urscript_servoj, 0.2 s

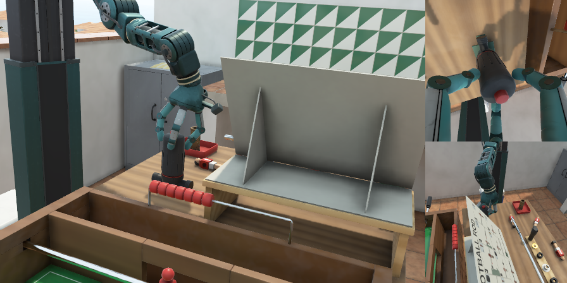R joints 8 43 40 22 -78 104, 591 -74 136, -13 -26 -96, -42 -86 29, 62, tips 0 -39 153, 34 19 153, -34 20 153. Torso joints 829. Camera 1301 -855 480, -57 76 -31, 79 61 6
servoj([0.1446, 0.7583, 0.7069, 0.3903, -1.3569, 1.8180])
rq_move(149)
set_thumb([0.000, -0.039, 0.153])
set_index([0.034, 0.019, 0.153])
set_middle([-0.034, 0.020, 0.153])
set_torso([0.829])

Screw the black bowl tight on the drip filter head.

servoj([0.1447, 0.7583, 0.7066, 0.3889, -1.5620, 1.3259])
rq_move(143)
set_thumb([0.000, -0.041, 0.152])
set_index([0.035, 0.020, 0.153])
set_middle([-0.035, 0.021, 0.152])
